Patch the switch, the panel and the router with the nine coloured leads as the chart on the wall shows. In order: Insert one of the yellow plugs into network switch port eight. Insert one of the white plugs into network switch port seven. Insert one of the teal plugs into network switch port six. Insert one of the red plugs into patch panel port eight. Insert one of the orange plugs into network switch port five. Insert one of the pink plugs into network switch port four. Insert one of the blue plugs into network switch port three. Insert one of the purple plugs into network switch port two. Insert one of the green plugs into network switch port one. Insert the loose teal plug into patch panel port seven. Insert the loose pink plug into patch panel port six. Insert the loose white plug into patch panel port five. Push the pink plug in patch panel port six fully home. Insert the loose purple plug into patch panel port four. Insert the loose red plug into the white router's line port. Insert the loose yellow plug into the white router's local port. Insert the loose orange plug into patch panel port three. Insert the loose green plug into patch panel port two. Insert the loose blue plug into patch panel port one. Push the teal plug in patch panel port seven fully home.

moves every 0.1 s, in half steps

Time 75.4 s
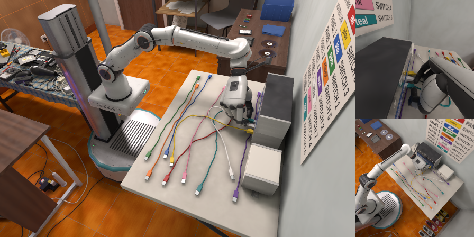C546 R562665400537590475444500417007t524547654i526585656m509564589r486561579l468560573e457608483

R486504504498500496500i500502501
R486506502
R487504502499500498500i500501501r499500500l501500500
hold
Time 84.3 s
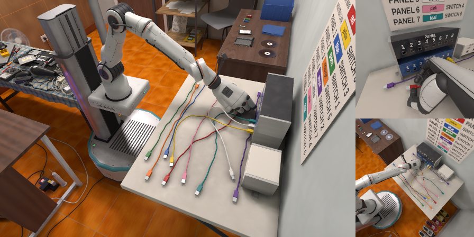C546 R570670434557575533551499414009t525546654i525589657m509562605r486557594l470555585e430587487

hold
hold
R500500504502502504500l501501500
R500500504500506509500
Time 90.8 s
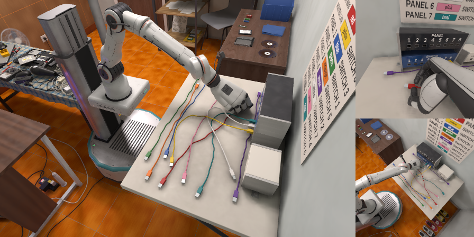C546 R563672435540586533564500423004t524548654i526585656m508562605r486557594l470555584e429586486

Rm500500501
hold
hold
Rt500505500i500496501
hold
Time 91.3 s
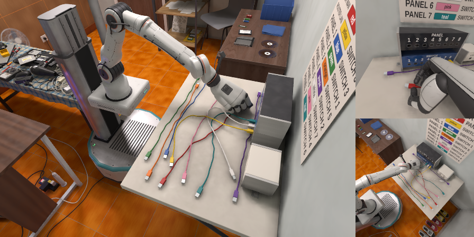C546 R563672436540586533564500423002t524550655i525584657m509562605r486557594l470556585e429586487

Rt500505500i500495500
Rt500501499i500497498
Rt501506497i502492496m500500497r500500497l501500498
Rt501512494i502488493m500500495r500500496l501501496
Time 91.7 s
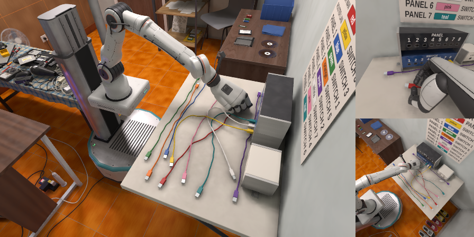C546 R563672436540586533564500423000t524551655i526582657m509561603r486557593l470556584e429586487

Rt502514493i503486493r500500496
R498496501m500500495r500500496l501501496
R498492501m500500496r500500496l501501497
R500484500t501513494m500500496r500500496l501501497
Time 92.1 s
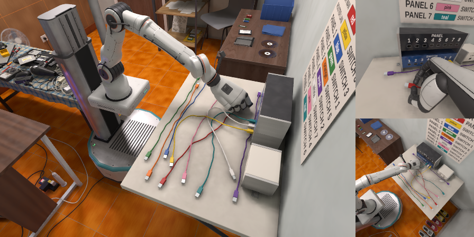C546 R563671436540586533564500423000t525552654i527581657m509562597r486557587l470557579e428586487

R500478500m500500496r500501496l500501497
R498472501m500500496r500501496l500500497
R498468501m500500496r499501496l500500497
R498468501m500501496r499501496l500501497
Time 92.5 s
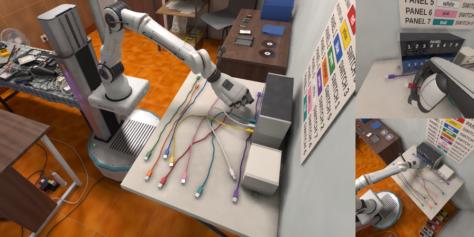C546 R563665436540586533564500423000t525552654i527581657m509562592r486558583l470558575e427585487

R498476501
R498488501
Rm500502498r500502498l500501499
hold
hold
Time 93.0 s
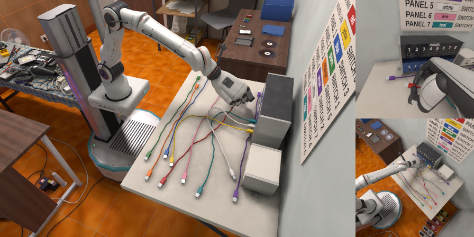C546 R563663436540586533564500423000t525552654i527581657m509564589r486560580l469560573e427585488

R492490497500508500500
R485480496500518500500
R480472494498526501500
R477472493499532503500
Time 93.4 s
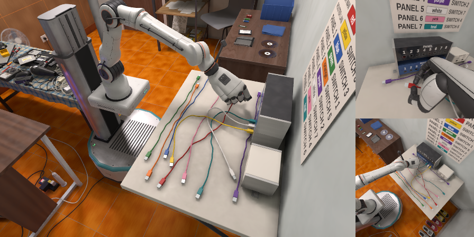C546 R560660434544586527551501414000t525552654i527581657m509564589r486560579l469560573e423583491

R476468491499534503500
R476468491499536503500
R475466490498536501500
R474466488499536503500
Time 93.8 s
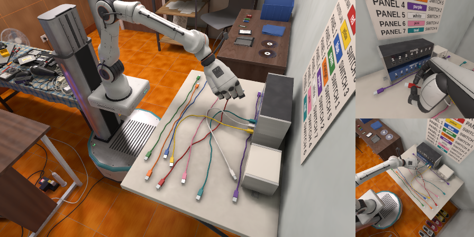C546 R555653431549586514527501404000t525552654i527581657m509564589r486560579l469560573e419580495

R475466485499536503500
R475468485499538503500
R474468483499538503500
R475468481499536503500
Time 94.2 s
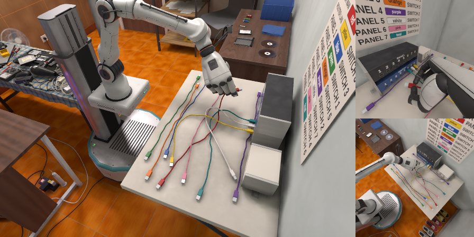C546 R550646427550586500499501400000t525552654i527581657m509564589r486560579l469560573e418579498

R476470478499536503500
R475472476499538503500
R474474473501538502500
R475476466501536502500
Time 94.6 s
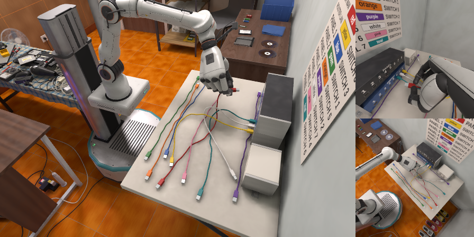C546 R544640420548587487471502404000t525552654i527581657m509564589r486560579l469560573e421581497

R474480450501536502500
R475488434501536502500
R478498415501532502500
R486506405501526502500
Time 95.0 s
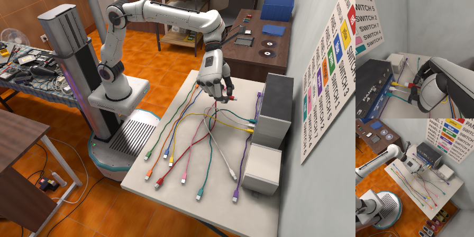C546 R540639404543587477448502414000t525552654i527581657m509564589r486560579l469560573e429585492

R512516413
R537522429498498501500
R552518451498494501500
R552510469497496499500
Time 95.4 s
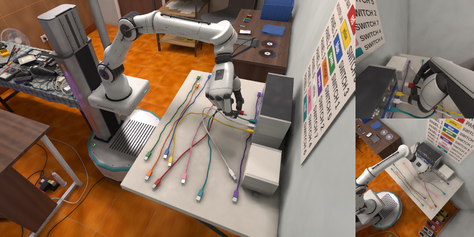C546 R547643391541588477448502415000t525552654i527581657m509564589r486560579l469560573e442595483

R543506479
R530502488
R515498495
hold
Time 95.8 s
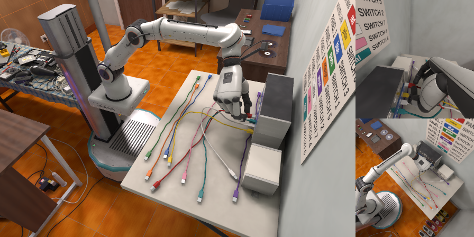C546 R554644388542588476448502415000t525552654i527581657m509564589r486560579l469560573e449602480

R500496500499498498500
hold
hold
hold
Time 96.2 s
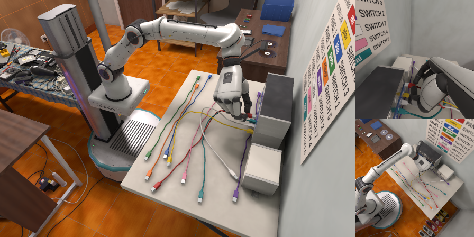C546 R554644388543587477449502414000t525552654i527581657m509564589r486560579l469560573e448601480

hold
hold
hold
hold
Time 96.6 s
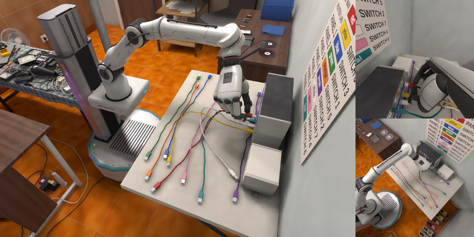C546 R554644388543587477449502414000t525552654i527581657m509564589r486560579l469560573e448601480

hold
R503496501502502504500
R505494502503504505500
R504498500502502504500
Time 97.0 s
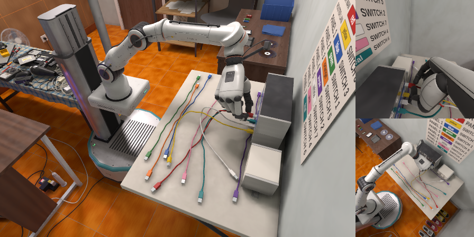C546 R555643388540589477447502415000t525552654i527581657m509564589r486560579l469560573e451604479

R502498499501500502500
hold
hold
hold
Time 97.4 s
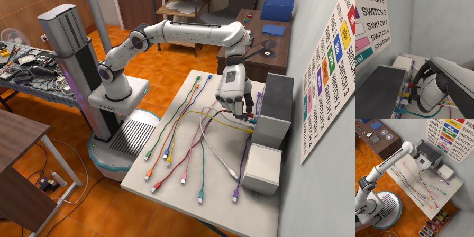C546 R555643388539589477448502415000t525552654i527581657m509564589r486560579l469560573e452606478

hold
hold
hold
R500498500
R502498499
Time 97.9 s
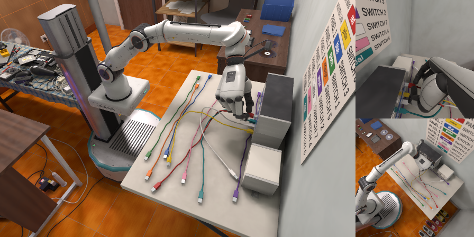C546 R555643388540589477448502415000t525552654i527581657m509564589r486560579l469560573e452606478

R504498498
hold
R502498499
R502498499
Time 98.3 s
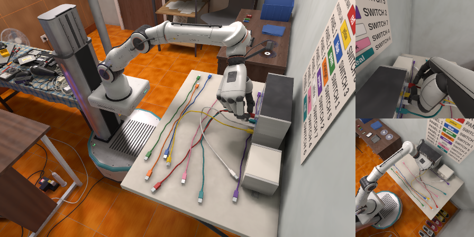C546 R556643387540589477447502415000t525552654i527581657m509564589r486560579l469560573e454608478

R504500498
R504498498
R504498498
R504498498499500498500
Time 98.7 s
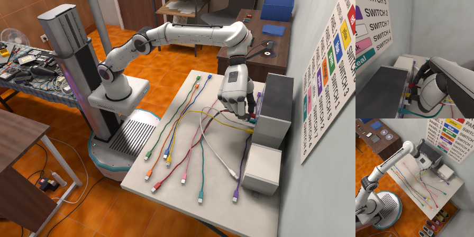C546 R557643387540589477447502415000t525552654i527581657m509564589r486560579l469560573e455609477

R505500497
R505500497
R505502497
R502500499
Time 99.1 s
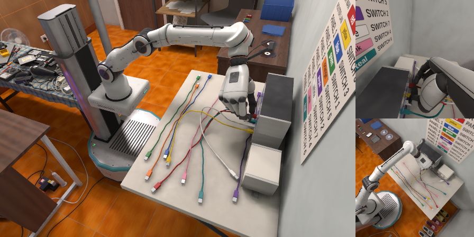C546 R558643386540589477447502415000t524552654i527581657m509564589r486560579l469560573e456611476

hold
hold
hold
hold
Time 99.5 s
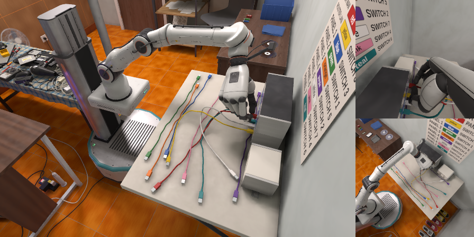C546 R558643386540589477447502415000t524552654i527581657m509564589r486560579l469560573e456611476

hold
hold
hold
hold
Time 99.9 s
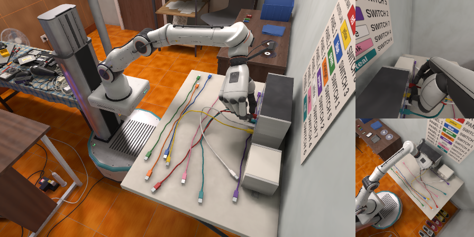C546 R558643386540589477447502415000t524552654i527581657m509564589r486560579l469560573e456611476

hold
R500498500t502507497i501493496
R498498501t500501500i500499500
R492500502t500499500i500501500
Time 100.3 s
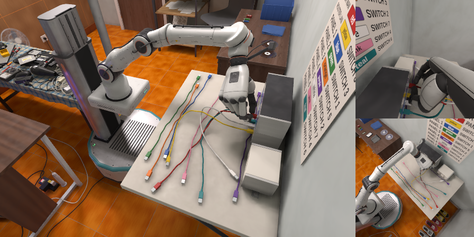C546 R558643386540589477447502415000t524552654i527582657m509564589r486560579l469560573e456611477

R485504505t500498500i500502500
R480504505t500498500i500502500
R480502505t500498500i500502500
Rt500498500
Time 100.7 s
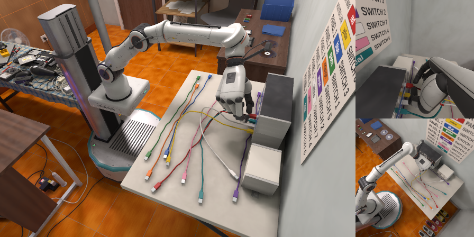C546 R555644387540588477448502415004t524549655i527584657m509564589r486560579l469560573e451605478

Rt500499500i500501500m500499503r500499502l500499502
Ri499501500m500498505r500498503
Rm500499508r500498509l501497507
R496498502m500500508l500499505
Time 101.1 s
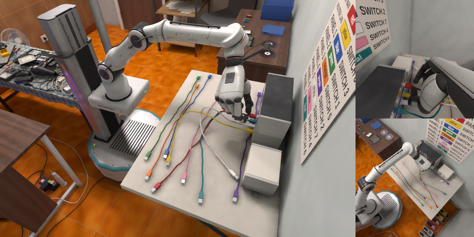C546 R555644387540589477447502415005t524548655i526585657m509563594r486558583l469558575e451605478

Rm500500509r500499504l501498507
Ri499500500m500500503r500500503l501499505
Rm500500503r500500503l501498504
Rm500500503r500500503l501500502
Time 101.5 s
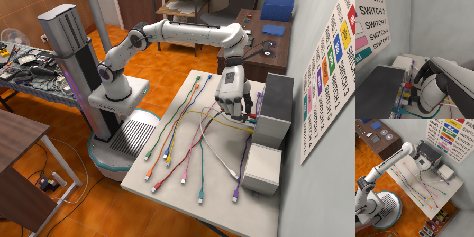C546 R555644387540589477447502415005t524548655i525585657m509563601r486557590l469556583e451604479

Rm500499505r500500503l501500502
R498500501t501505500i501494500r500500503
R498504501
R498506501t501500500i501494499
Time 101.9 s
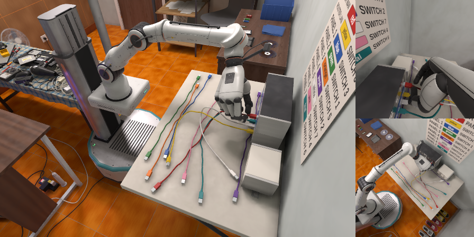C546 R555645387540589477447502415000t524551655i526582657m509562605r486557593l470556585e451604479

Rt500498500i501494500
R500496500i501494500
R502492499i500495500
R504494500t500506498i500497497m500500499r500500499l500500499
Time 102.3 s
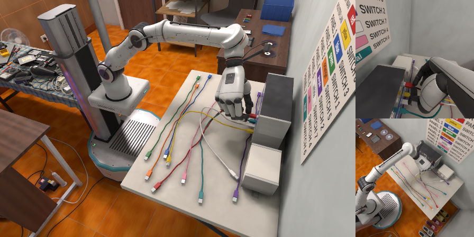C546 R555645387540589477447502415000t524549655i527576658m509562605r486557594l470556585e451605478

R506494499t501512495i501492494m500500496r500500496l500500496
R508494498t502517492i503487491m500499495
R511496495t503518492i503484491m500500495r500500496l501501496
R513498494m500500495r500500496l501501496
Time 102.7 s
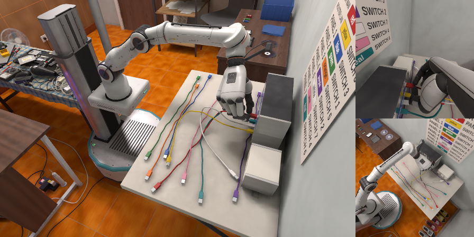C546 R556644387540589477447502415000t522551655i529578657m509561601r486557589l470556581e454608477

R515498495i501483490m500500495r500500496
R514500498500500500500m500500496r500501496l500501497
Rm500500496r499501496l500501497
Rm500500496r499501496l500501497
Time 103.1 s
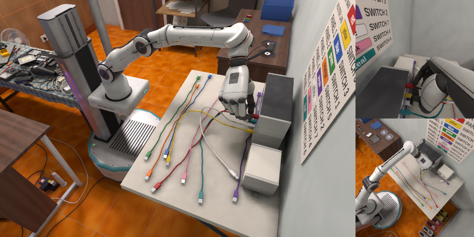C546 R558644386540589477447502415000t519551655i526578658m509562595r486558584l470558577e456611476

hold
Rm500501496r500501497l500501497
hold
hold
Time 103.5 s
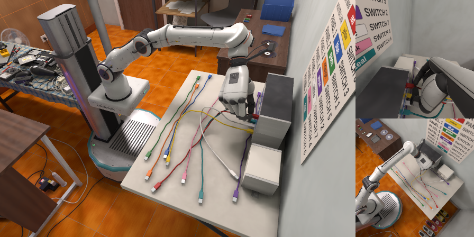C546 R558644386540588477447502415000t520551655i526578657m509562590r486559581l469559573e456611476

Rm500502499r499502499
hold
hold
hold
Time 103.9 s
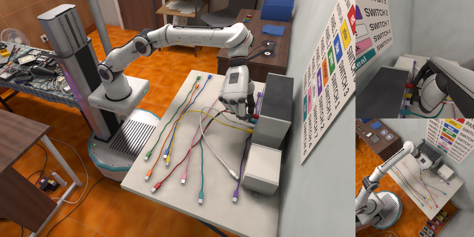C546 R558644386541588477447502415000t519551655i526578658m509564589r485560580l469559573e456611476

R501502502t506515493i503485491r500501499
R495502504t503507497i502493496
R493500508t499500500i500500501r500499500
R491498509t499499500i500501500r500499500
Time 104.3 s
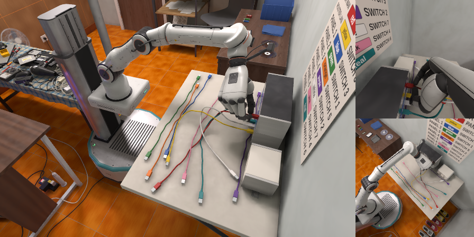C546 R558644386540588477447502415000t521551655i526578658m509564589r486560580l469559573e454609477

R490492511t498498500i499502500
R488482512t500496500i500503499
R484466512t500495500i500504500
R479452512t502494500i499508500m500498507r500500505l501498505
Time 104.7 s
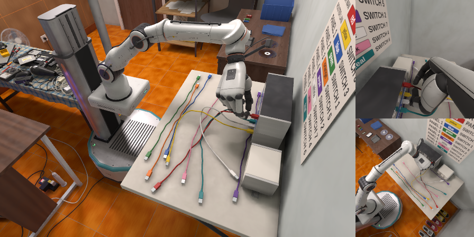C546 R555640389540589477447502415004t519548655i526581657m509564589r486559580l469559573e452605479

R471434518500498500500t504497500i499507500m500497510r500499505l500498505
R462428527500494500500t504499500i499504499m500497511r500498510l501496505
R460444537500484500500t503501500m500500508l501499506
R463470544500474500500m500501506r500499506l501499506
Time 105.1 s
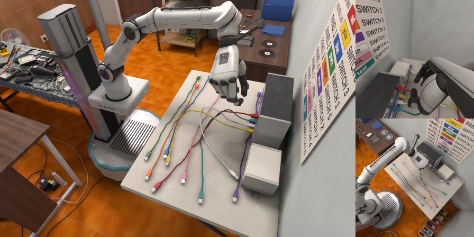C546 R548627394542588479452502412008t524545655i525588657m509561601r486557589l469555579e443595483

R465482548500472500500m500500503r500500503l500501504
R463484553500470500500m499500503r500500503l500500503
R458490566500460500500
R455496577499452498500
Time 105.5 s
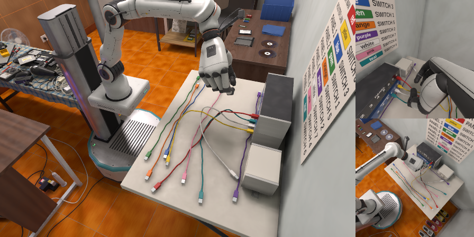C546 R541625407546588489476501403008t524545655i525588657m509561605r486557593l469556584e423582493

R452502585501446497500l501500500
R449510588502442499500
R450520590502440499500
R451528588501442497500
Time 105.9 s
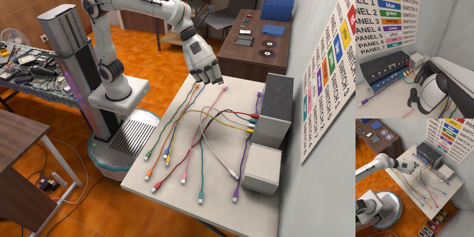C546 R531627427547588509519500402008t524545655i525588657m509561605r486557594l470556584e400575504

R455534581503446496500
R458538575504450498500
R461544572502454499500
R463552571504454498500
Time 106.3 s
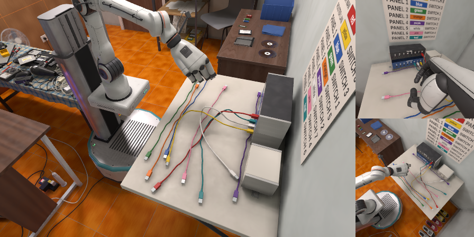C546 R521636445542587526554499416008t524545655i525588657m509561605r486557594l470556584e387575511

R465560570504452498500
R467570566504456500500
R469582561504460500500
R478584546504468498500
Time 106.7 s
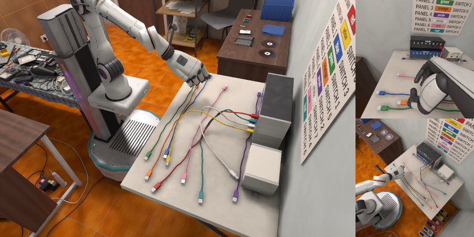C546 R513651461532586539578499437008t524545655i525588657m509561605r486557594l470556584e385575514

R485580529504480498500
R492564515503488501500
R496548506
R499524503
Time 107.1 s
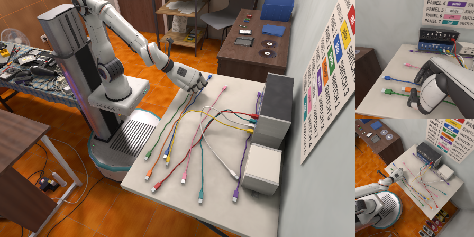C546 R511666465528586543584500446008t524545655i525588657m509561605r486557594l470556584e388575511

R498508501
hold
hold
R500500500t500502500i501498500
R501502502t500503499i501497499m500501500
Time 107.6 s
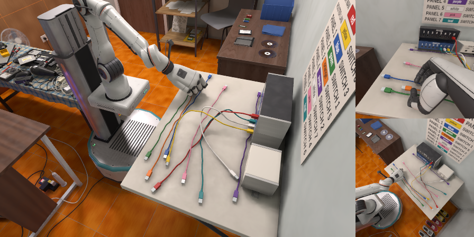C546 R511667465528586543584500446008t524546655i525588657m509561605r486557594l470556584e389575511

R503506505t500501500i500499500
R503508505t500502499i500497499
R503508505t500499500i499500500
R503508505t500501499i500497499
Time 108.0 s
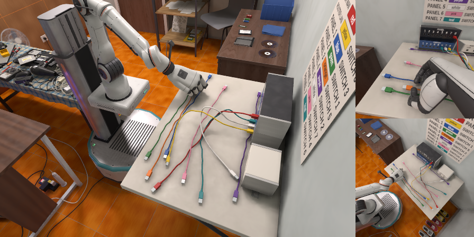C546 R512669466528586543584500446005t524548654i525585656m509562605r486557594l470556584e389575511

R502510504t500500501i499500500
R502510504
R503508505
R503508505i501500500
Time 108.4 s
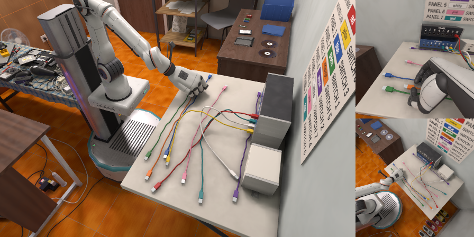C546 R513671467528586543584500446005t524548655i525586657m509562605r486557594l470556584e390575510

R502508504
R502506504
hold
Ri499500500
